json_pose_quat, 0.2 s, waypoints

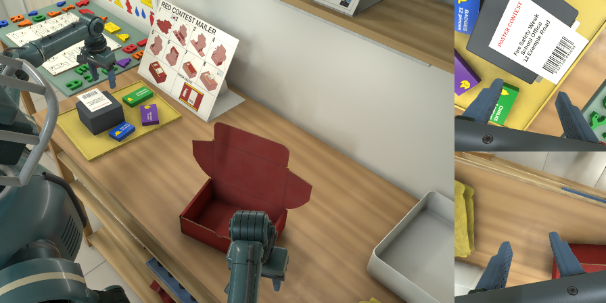R 453 -245 163, 18 0 -98, -71 70 -13, 50. L 368 678 124, -1 0 -100, -50 87 0, 71. Base. Camera 167 -643 997, 33 64 -69, 89 -45 0
{"right": {"position": [0.453, -0.245, 0.163], "rotation": [0.085, -0.388, 0.917, -0.035], "gripper": 0.050}, "left": {"position": [0.368, 0.678, 0.124], "rotation": [0.003, 0.259, -0.966, 0.000], "gripper": 0.071}, "base": [0.000, 0.000, 0.000]}

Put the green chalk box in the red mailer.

{"right": {"position": [0.454, -0.246, 0.163], "rotation": [0.084, -0.388, 0.917, -0.035]}, "left": {"position": [0.369, 0.678, 0.123]}, "base": [0.002, 0.024, -0.058]}
